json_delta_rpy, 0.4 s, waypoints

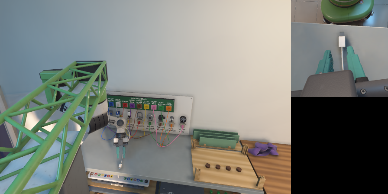R 552 -84 65, -53 -1 -85, -4 100 1, 30. Base. Camera -387 -212 930, 91 -4 -42, -4 -100 0

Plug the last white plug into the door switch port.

{"arm": {"position": {"x": -26.2, "y": 4.2, "z": -43.2}, "rotation": {"roll": -1.4, "pitch": 15.5, "yaw": -7.5}}, "base": {"forward": 0.1, "left": 0.0, "turn_left": 0.0}}
